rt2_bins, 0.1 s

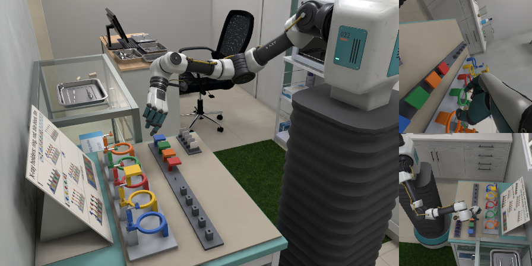R 517 -403 145, 51 -6 -86, 16 99 3, 29, tips 15 17 124, 15 77 126, 6 43 74, -10 40 66, -21 39 60. Base. Camera 916 563 686, -46 -75 -48, -85 53 -1

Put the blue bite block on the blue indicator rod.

0 119 115 119 128 128 128 178 128 128 128 128 128 128 128 128 128 128 128 128 128 128 128 128 128 128
